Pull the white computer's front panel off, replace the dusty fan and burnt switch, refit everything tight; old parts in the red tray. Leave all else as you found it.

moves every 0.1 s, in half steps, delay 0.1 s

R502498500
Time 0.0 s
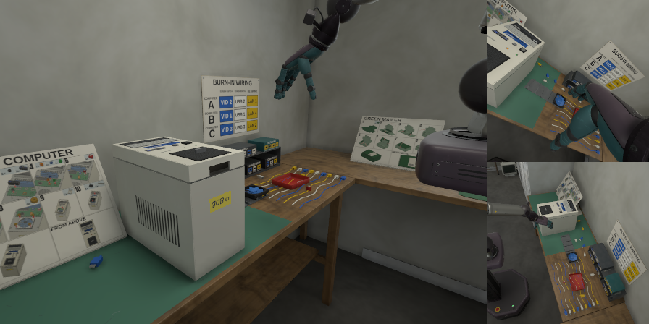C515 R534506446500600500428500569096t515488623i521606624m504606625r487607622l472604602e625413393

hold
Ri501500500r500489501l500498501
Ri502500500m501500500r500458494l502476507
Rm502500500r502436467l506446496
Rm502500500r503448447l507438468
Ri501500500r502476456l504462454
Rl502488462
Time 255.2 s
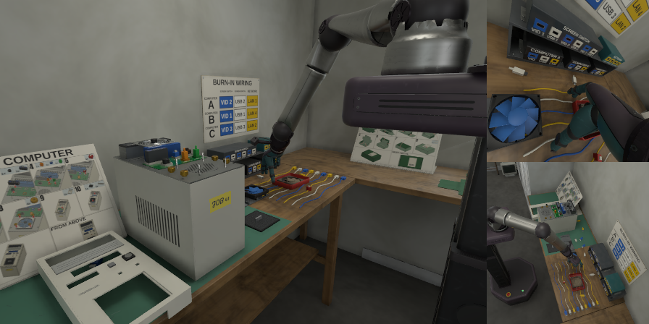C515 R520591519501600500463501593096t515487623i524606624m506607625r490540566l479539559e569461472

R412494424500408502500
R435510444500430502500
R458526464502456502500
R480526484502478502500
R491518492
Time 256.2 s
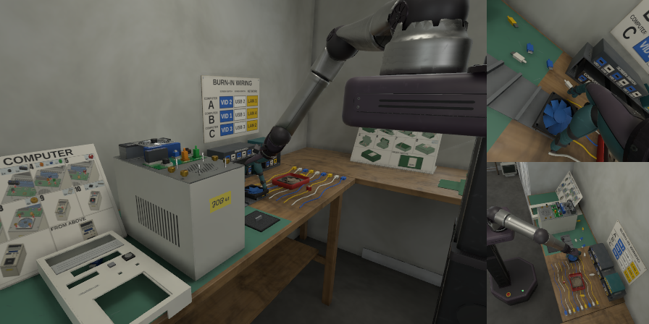C515 R507594508500600500425500566096t515487623i524606624m506607625r490540566l479539559e574468473

R498512500500498500500
R498528502500496500500
R498540500
R498540500
R500530498
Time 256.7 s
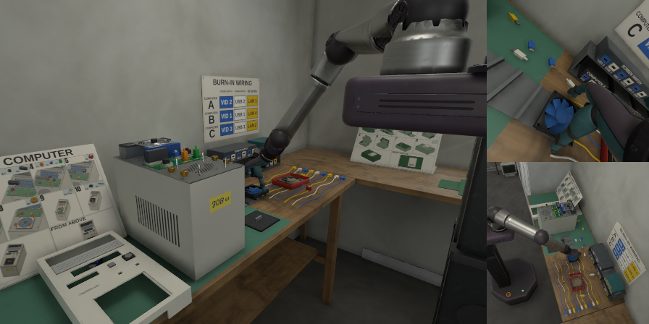C515 R507599508500600500424500565096t515487623i524606624m506607625r490540566l479539559e574473473

hold
hold
hold
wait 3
R500498498t500507502i500495501m500495500
hold
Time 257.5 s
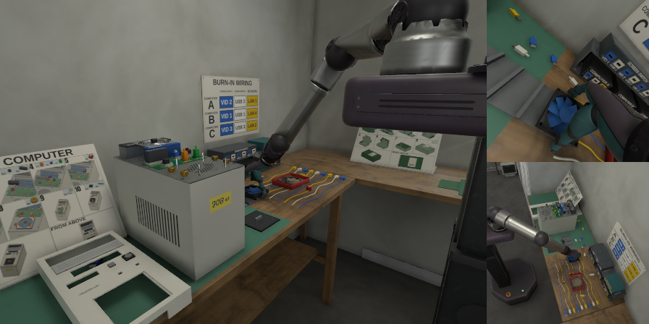C515 R507601508500600500424500565096t515487623i524606624m506607625r490540566l479539559e574475473

Rt500507501i500493501m500495500
R500498498500498500500t501500500i500494500m500495500
Rt500499500i500499500m500495500
R500498498500500500500m500495500
Rm500495500
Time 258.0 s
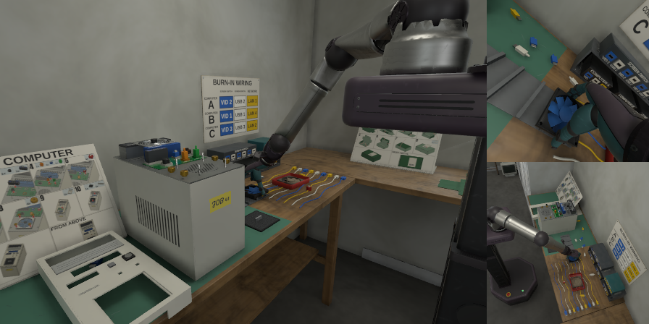C515 R507601508500600500424500565093t515491624i524599625m506599625r490540566l479539559e574475473

R500496498t500505501i500495501m500498500
R500486498t500515503i500491501m500495500r500501498l500500498
R500472498t500524504i499487502m500491500r500500497
R502454498t501523503m500490500l501500497
R502444498t501523503i499488501m500488500r500500497
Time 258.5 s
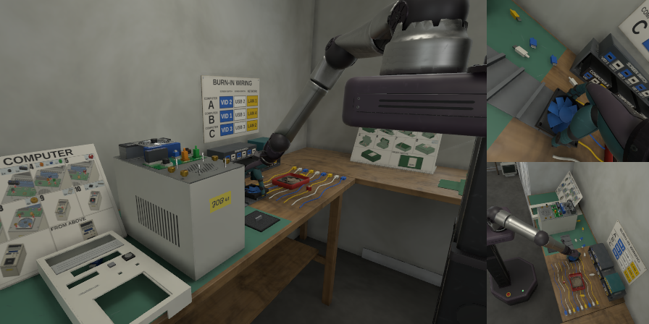C515 R506599508500600500424500565088t515494625i524597626m506597625r490540564l479539558e574472473

R502454498i499487501r500500497l501501497
Rt501522502
Rr500500497l500500498
Rl500500498
hold
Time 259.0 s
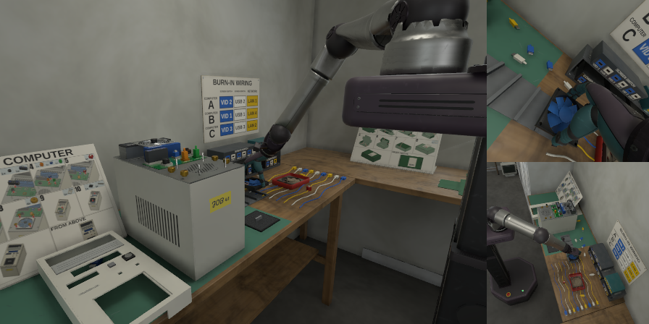C515 R507592508500600500424500565088t515494625i523597625m506597625r490540560l479540554e574467473

Rr500501498l500501498
R501494496
R498480489
R492460476r499501499l500501499
R482438452e493440493
R475422423e484420487
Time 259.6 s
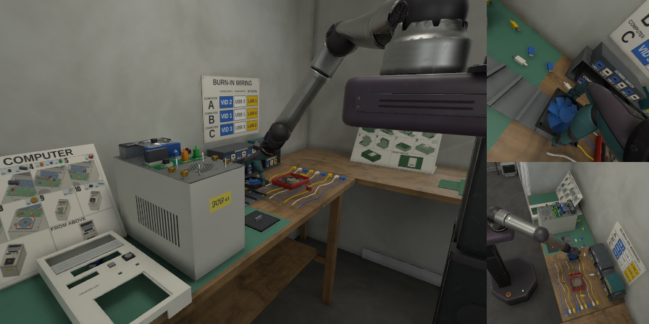C515 R506589506500600500424500565088t515494625i523597625m506597625r490541557l478541552e573462472

R467406399r500501499e473404479
R462394382e461388469
R459388373e452384459
R458386369e446380448
R458386369e442380437
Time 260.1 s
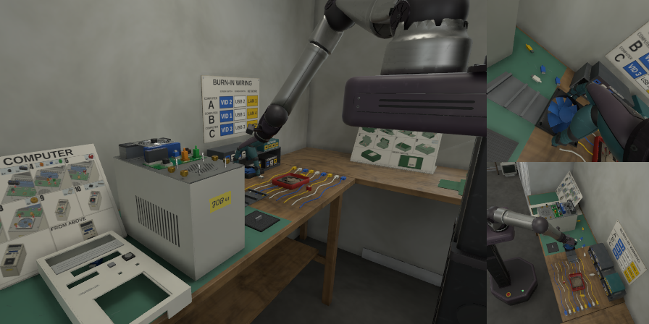C515 R499570486500600500424500565088t515494625i523597625m506597625r490542556l478542551e567441467

R458386369500498500500
R458386369
R458386367
R458386367
R456390367e453392382
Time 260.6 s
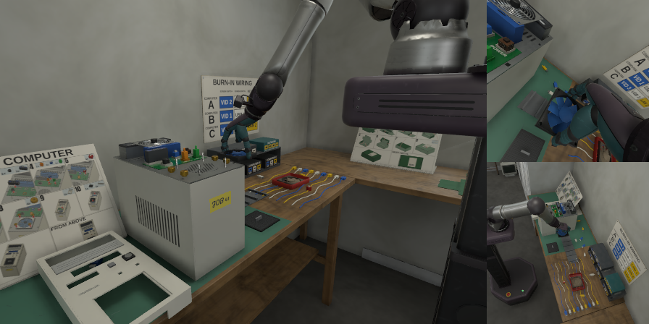C515 R490548461500600500424499565088t515494625i523597625m506597625r490542556l478542551e556418450

R455402360e455408383
R452418354e456428391
R450446343e445456409
R449472341e433484428
R450494345e422508446
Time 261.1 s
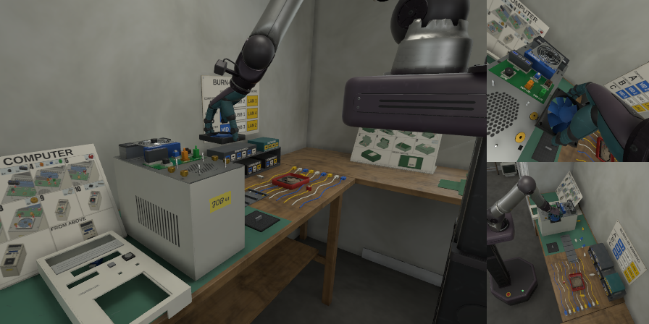C515 R480531432500600500424499565088t515494625i523597625m506597625r490542556l478542551e546405430

R454508356
R466524391t500521503r500501499
R480532428
R492530462
hold
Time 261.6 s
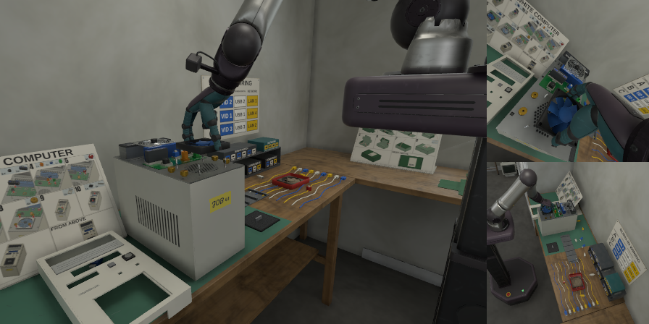C515 R472535409500600500424500565088t515494625i523596625m506596625r490543556l478542551e533410425

hold
hold
hold
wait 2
R504498503
R506498503
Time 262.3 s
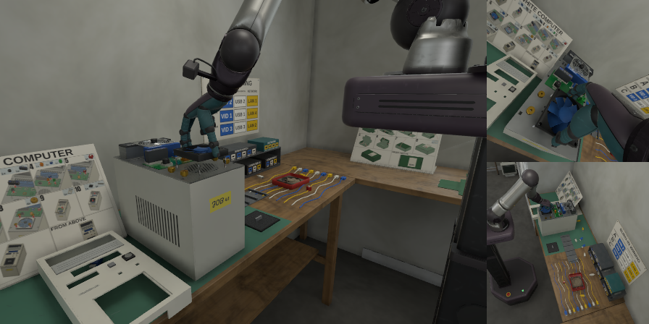C515 R472536408500600500424500564088t515494625i523596625m506596625r490543556l478542551e531411425

hold
hold
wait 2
R502500500
R500504500498498500500
R500510500496496501500
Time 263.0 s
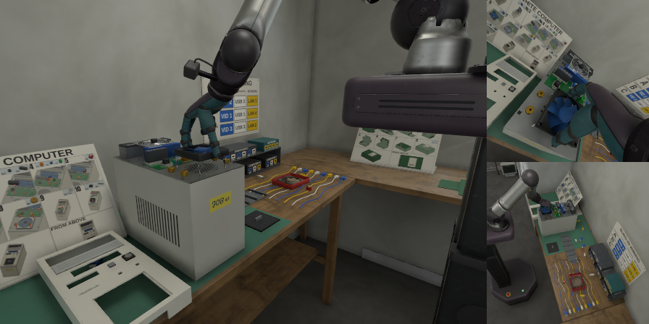C515 R472536408500600500423500564088t515494625i523596625m506596625r490543556l478542551e531411425

R500512500
R500512502496498501500
R500512500
R502514500
R502514500
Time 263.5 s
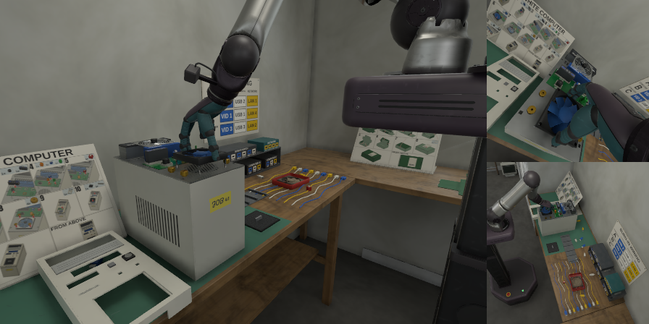C515 R471539408500600497422501563088t515494625i523596625m506596625r490543556l478542551e530413427

R504514501
R504514501
R504514499
R502514498
R502514500
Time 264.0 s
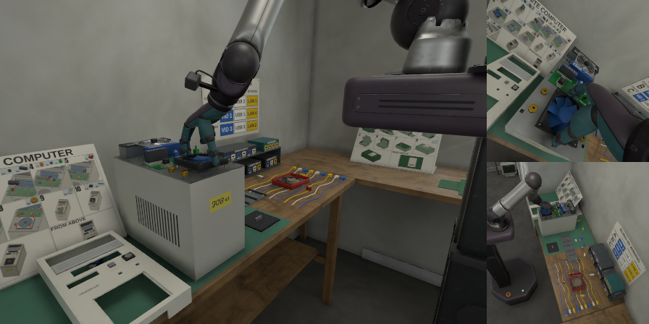C515 R471542408500600497422502563088t515494625i523596625m506596625r490543556l478542551e528416428

R502512500
R504510501
R504506501
hold
hold
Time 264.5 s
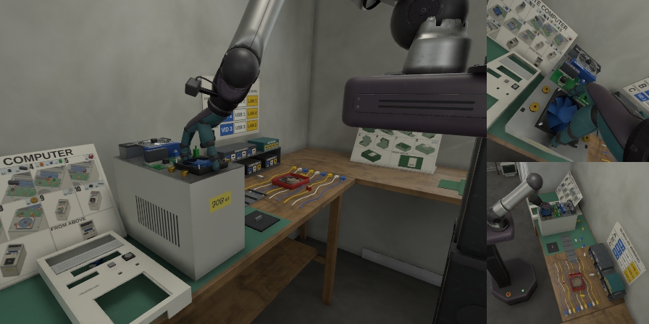C515 R471544408500600497422501563088t515494625i523596625m506596625r490543556l478542551e527418429

hold
Rt500510502i500494501m500495500
Rt500501500i500499500m500499500
Rt500498499i500502500m500502500
R502500500500498500500t500497499i500504500m500504500
Rt500497499i500508499m500510500r500499502l500499501
R502496500t500497499i500507499r500498506l501497503
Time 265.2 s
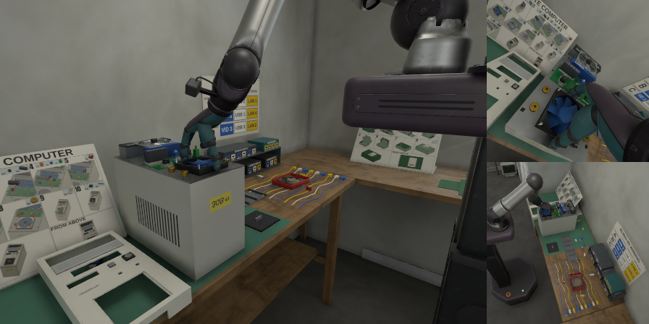C515 R471545408500600497422502563096t515490624i524602625m506601626r490543556l478541551e527418429

R504478501r500499504l500498505
R504458501r500497504e526468490
R504438499r500499505l500500502e540452483
R504430499m500499500l501500502e547446478
R502444498
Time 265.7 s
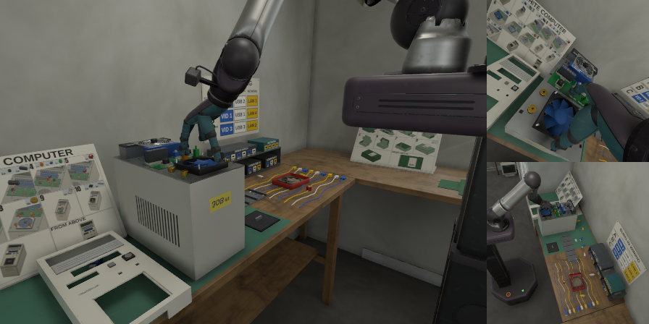C515 R472537408500600498422501563096t515488623i524606624m506607625r490540564l478539556e532411427

R502466500r500500502l500500502
Rr500500501l500500502
hold
hold
Rl500500501
hold
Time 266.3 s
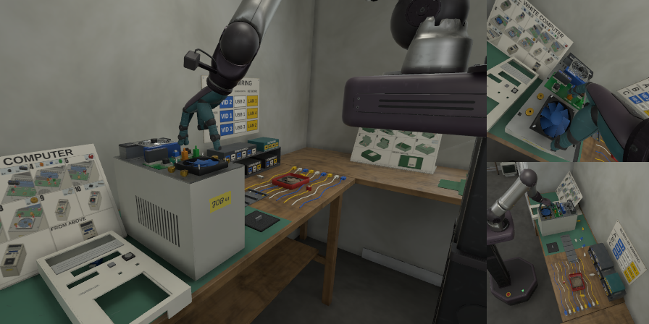C515 R471533408500600497422502562096t515488623i524606624m506606625r490540566l478539560e535408425

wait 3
Ri498500500m499491500
Ri495500500m498465493
Ri493500499m499445471
Ri494500499m501451454
Rm502473461
Ri498500500
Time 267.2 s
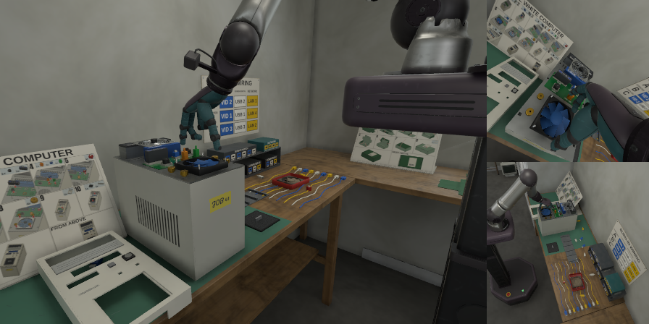C515 R471533408500600497422502562074t515488623i516605623m506547589r490540566l478539560e535408425

Rm500498493
Rm500500495
Rm500500496
hold
hold
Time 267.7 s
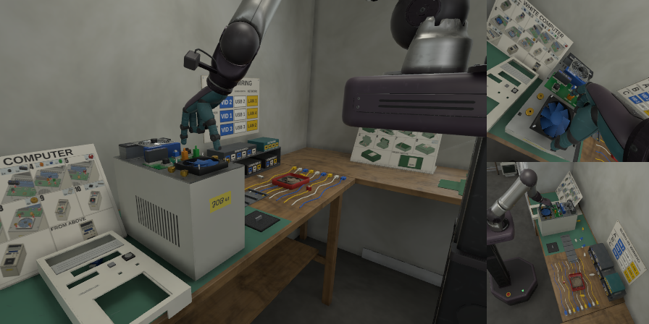C515 R471533408500600497422502562072t515488623i515605624m506544574r490540566l478539560e535408425

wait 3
R501496504504492501500t500513502i500488502
R499492508506482501500t500518502i500483502
R495490517506468501500t500516501i500484501
R491492527504456501500t500511500i500489500
R487494538502448500500t500511500i500489500
